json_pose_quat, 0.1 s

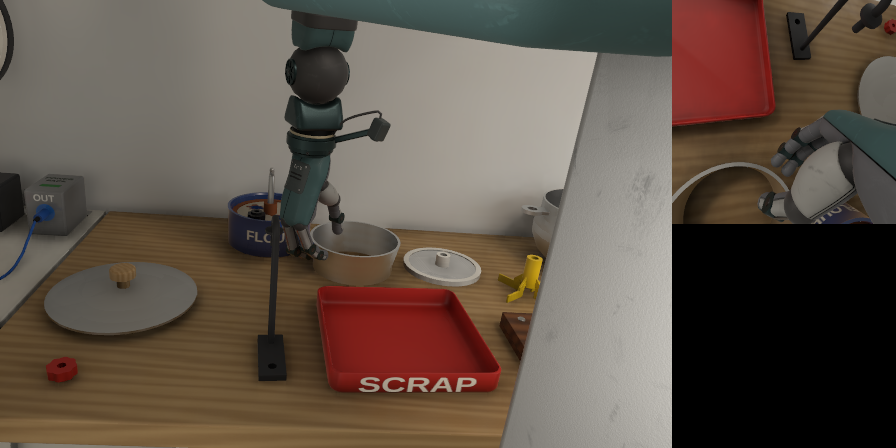R 478 -2 67, 30 -54 -79, -33 72 -61, 29, tips 15 25 124, 23 69 126, 6 69 125. Camera -205 274 384, 86 -36 -37, -36 -93 9
{"arm": {"position": [0.478, -0.002, 0.067], "rotation": [0.091, -0.209, 0.922, -0.312], "gripper": 0.029, "thumb": [0.015, 0.025, 0.124], "index": [0.023, 0.069, 0.126], "middle": [0.006, 0.069, 0.125]}}

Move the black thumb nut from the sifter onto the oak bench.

{"arm": {"position": [0.494, 0.008, 0.103], "rotation": [0.095, -0.097, 0.939, -0.316], "gripper": 0.032, "thumb": [0.015, 0.024, 0.124], "index": [0.023, 0.071, 0.126], "middle": [0.006, 0.070, 0.125]}}
